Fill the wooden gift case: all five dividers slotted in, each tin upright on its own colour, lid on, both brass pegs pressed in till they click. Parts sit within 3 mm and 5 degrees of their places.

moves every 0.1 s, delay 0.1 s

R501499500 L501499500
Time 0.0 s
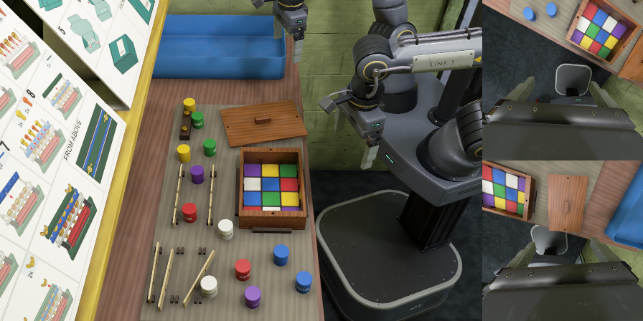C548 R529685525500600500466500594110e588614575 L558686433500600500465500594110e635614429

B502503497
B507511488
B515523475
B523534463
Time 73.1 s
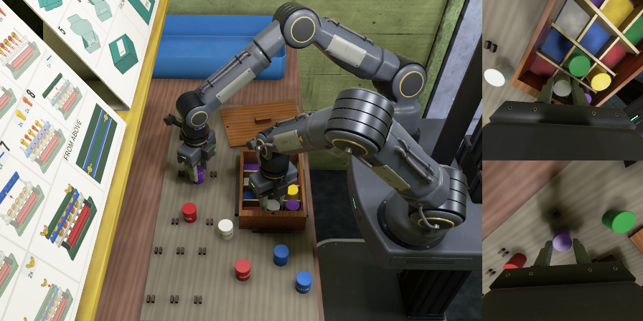C548 R469747468500600500552500586036e530650499 L517745438500600500588500548037e546629393

hold
hold
L501495501
L501489501
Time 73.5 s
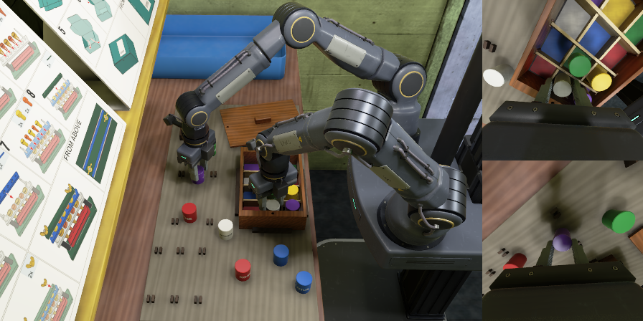C548 R469747468500600500552500586035e531650499 L517745438500600500588500548041e546629393

R501497500 L499483500
R501491500e501498504 L498480498500498500500
R507480501500501501500 L490483493500492500500
R516467504500503501500 L476491486500483500500
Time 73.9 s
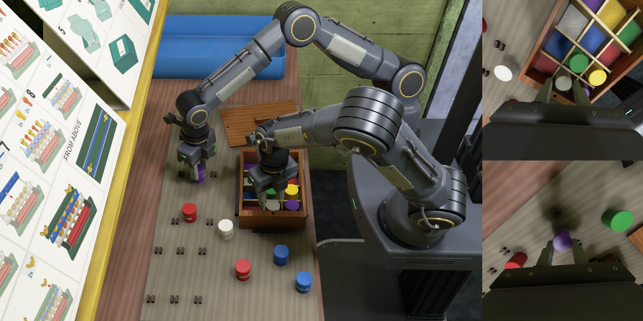C548 R470743468500600500552500585035e532647500 L515738437500600500585500552041e550627390

R531463506500506500500 L462497477500474500500
R545470509500509499500 L454499472500468500500e487512493
R556480511500511499500 L453501471500467501500
R560488512500512500500 L458504475500471501500
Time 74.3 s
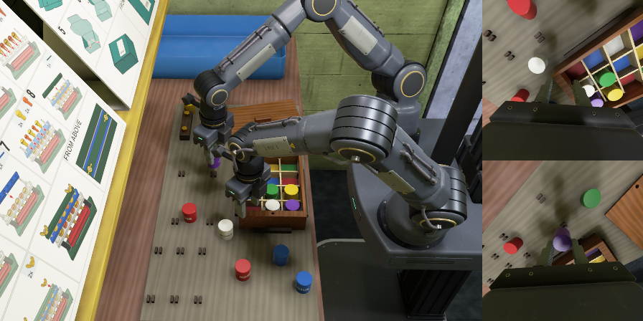C548 R487731471499600500562500579035e545631505 L497737427500600500556500583041e546631388

R555494511500511500500 L472507484500481501500
R547496509500509499500 L485511491500490500500
R533500506500506499500 L496510497
R516504503500503499500 L500506500500499501500
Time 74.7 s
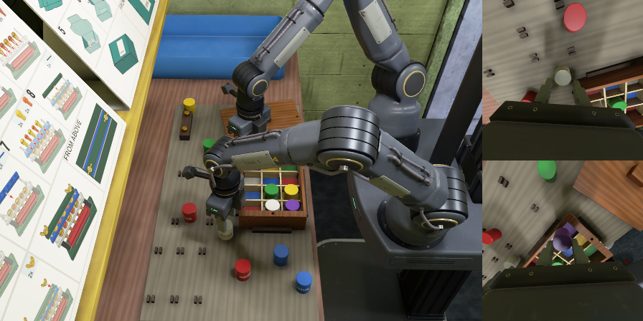C548 R507730474500600500572500570035e557622509 L489741422500600500540500592041e541635389

R506505501
hold
R501500500
hold
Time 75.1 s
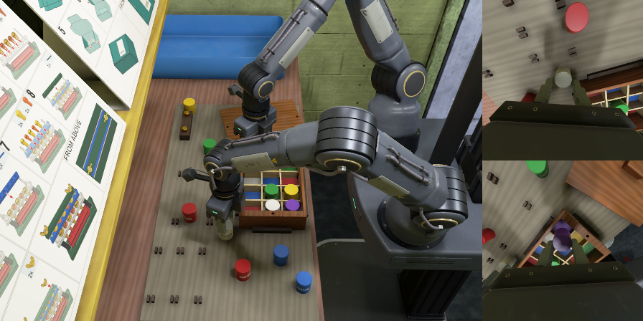C548 R507731474500600500572500569035e557622509 L489742422500600500540500592041e541635389

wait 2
R501503500 L501504500
R501508500 L502509501
R501517501 L502512501
R501524501 L501512501
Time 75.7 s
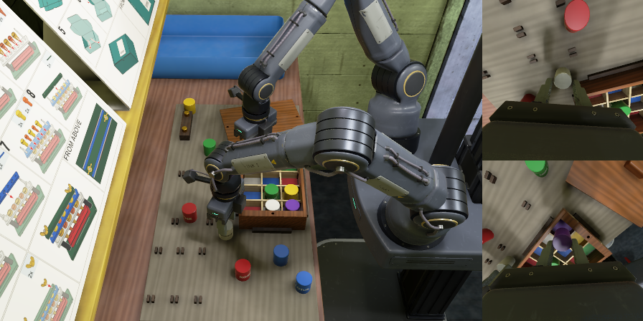C548 R507736475500600500572500569035e555623508 L489746423500600500540500592041e540636389

R501526501 L501507500
R501523500
R501516500500500501500
R501509500
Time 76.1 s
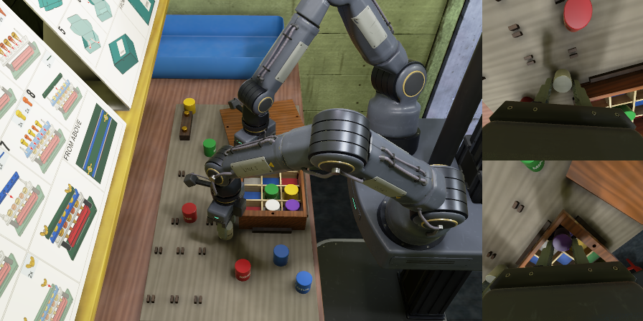C548 R507744475500600500572500569035e550627505 L489747423500600500540500592041e539637390

hold
hold
hold
R501500501500500500510 L501499500500500499460
R501500501500500500506
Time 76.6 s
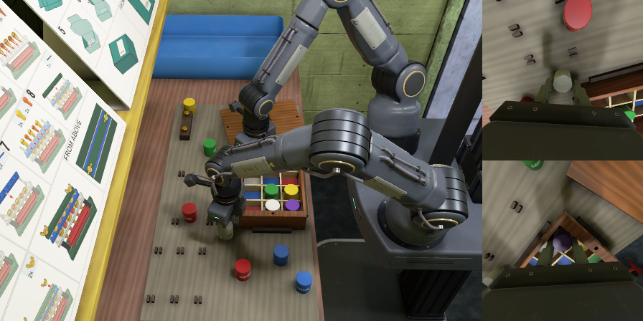C548 R507745474500600500572500569035e550627504 L489747423500600500540500592041e539637390

hold
hold
hold
hold
hold
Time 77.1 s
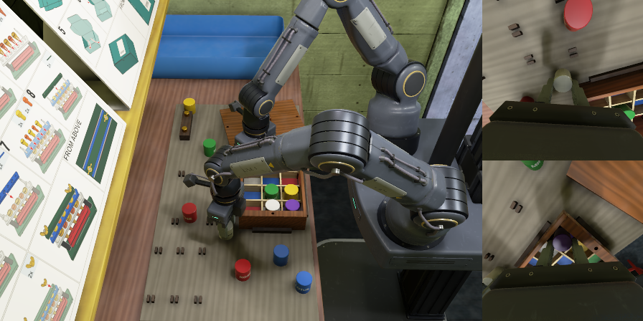C548 R507745475500600500572500569039e550627505 L489747422501600500540500592035e539637389

hold
R501500500
hold
R501496500
R501489500
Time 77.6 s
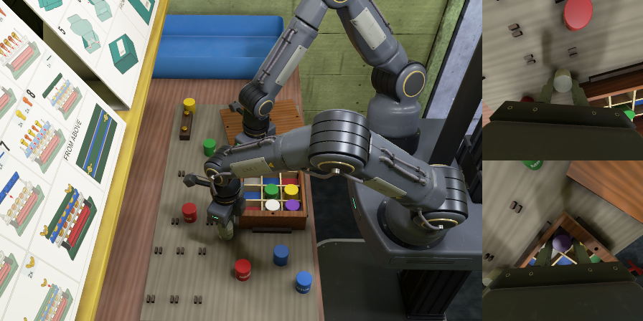C548 R507745475500600500572500569041e550627505 L489747422501600500540500592035e539637389

R501483500e506495508 L500497501
R500480500 L500492501
R496483506 L501480501
R490490515500501500500 L502466502
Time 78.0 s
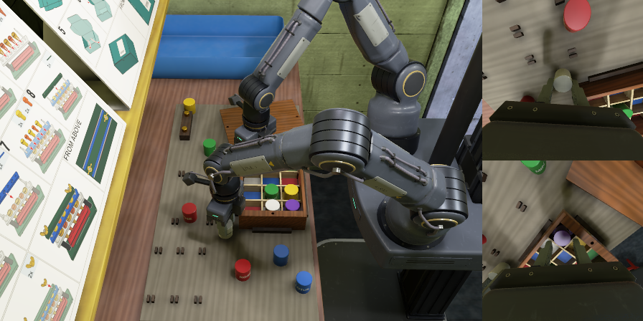C548 R506738475500600500572500569041e553625508 L489743423501600500540500592035e540636389

R480497527500502500500 L505459510500501501500
R471500539500503500500 L510465524499503500500
R463500548500503500500 L516476538499504500500
R462500551500503500500 L521489550500504500500
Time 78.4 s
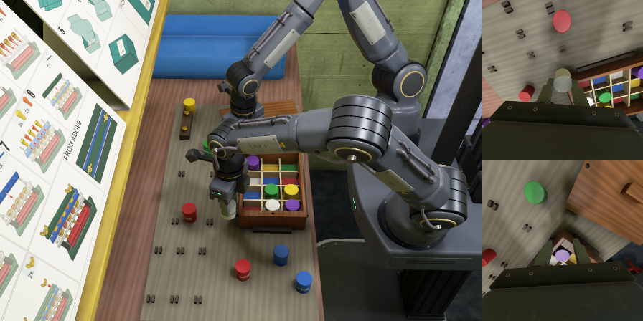C548 R495737490500600500574500567041e550627515 L493729431500600499543501590035e546629392

R461500552500503500500 L525497557500505500500
R462499550500503500500 L525500558500506500500
R461499550500503501500 L523500553500505500500
R461499549501502501500 L519500544501504500500e494505522
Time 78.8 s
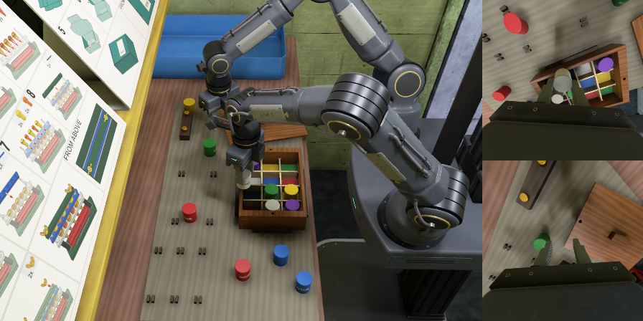C548 R479737512500600500577500564041e544635523 L503729454500600499549501587035e546628404

R461499550501503501500 L514502531501503499500
R462499548500503500500 L506505514
R465500546500503500500 L503505504
R471503538500502501500
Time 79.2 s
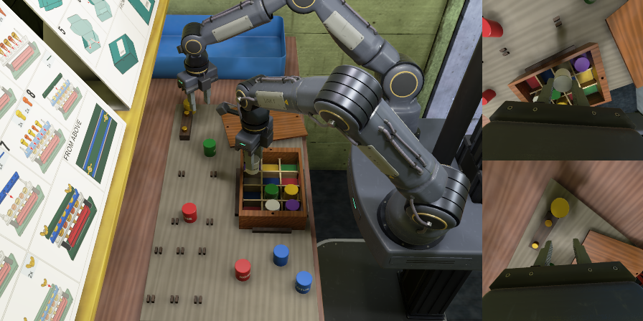C548 R464737532501600500580500561041e536647529 L506731463501600500552500586035e544630408

R479506527
R490510513501501501500
R497510504
hold
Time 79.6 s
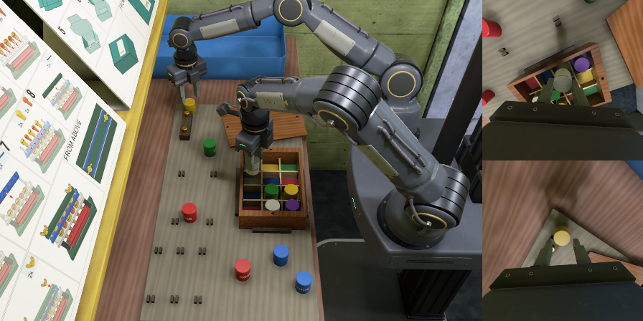C548 R458741540500600500581500559041e531655531 L506731463501600500552500586035e544630408

hold
hold
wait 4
R501499498
hold
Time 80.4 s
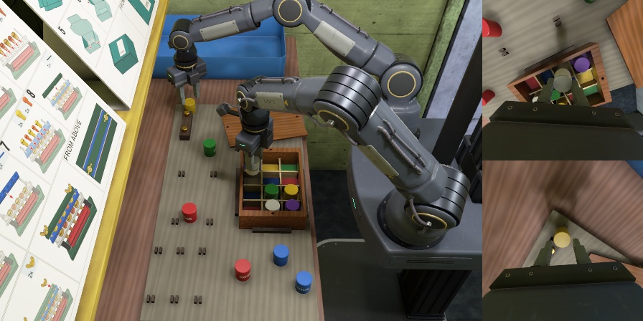C548 R458741540500600500581500559041e531655531 L506731463501600500552500586035e544630408

hold
hold
R501504500 L501501499
R501509499 L501503499
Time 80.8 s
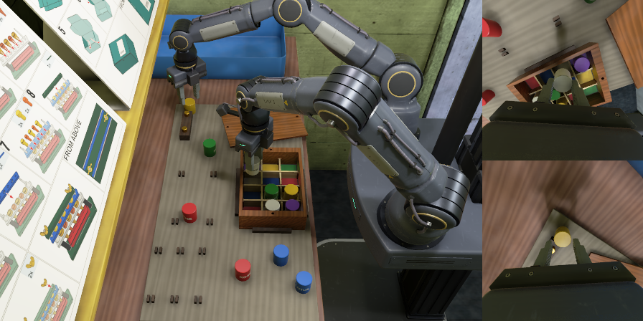C548 R458743540500600500581500559041e531656531 L506731463501600500552500586035e544630408

R501512499 L501513499
R501511499 L501522499
R501507500 L501527499
L501527499500500501500
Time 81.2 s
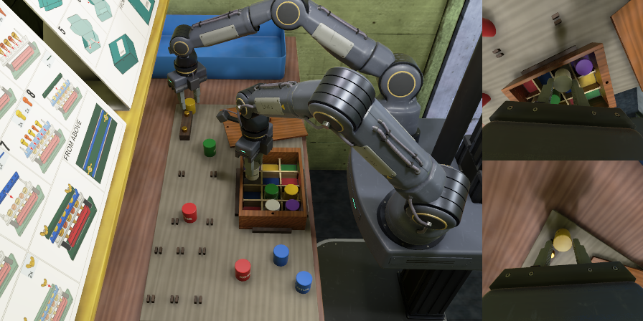C548 R458747540500600500581500559041e530658531 L506739463501600500552500586035e541633410

L501520499
L502511500
L501504499
hold
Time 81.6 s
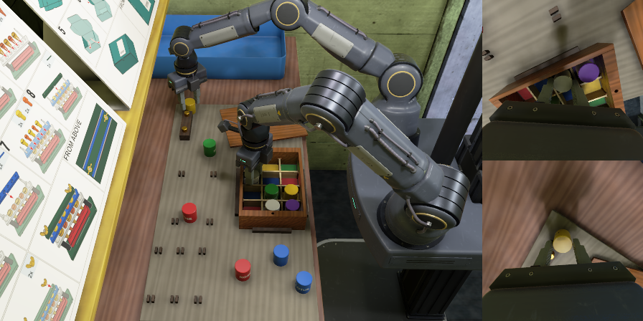C548 R458747540500600500581500559041e530658531 L506745463500600500552500586035e539635412

hold
R501499499500500500460 L501500499500500500510
R501499499 L501500499500500500506
hold
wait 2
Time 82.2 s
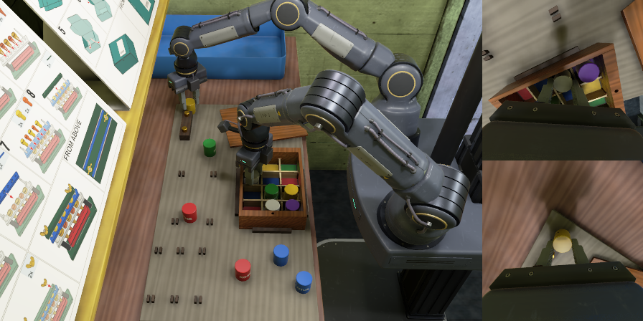C548 R458747540500600500581500559035e530658531 L506745463500600500552500586035e539635412

hold
R501498499
R501494499 L501493499
R503487497 L501487499
